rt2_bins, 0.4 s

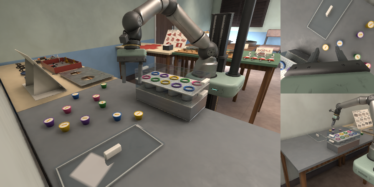R 662 -50 193, 26 18 -95, 56 -83 -1, 55. Base. Camera 1039 376 405, -63 -64 -43, -70 72 -4

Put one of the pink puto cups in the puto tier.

0 213 116 102 140 108 57 128 128 128 128
